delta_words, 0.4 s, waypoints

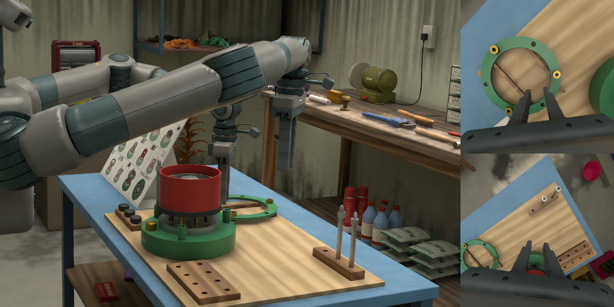R 145 403 1691, 0 100 0, -32 0 -95, 30. L 2 585 2011, 0 100 0, -14 0 -99, 33. Base. Camera 646, 1 22 98, 100 -4 0

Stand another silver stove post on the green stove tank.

R right 129 down 61 near 49 cw 2 L right 0 B500500500
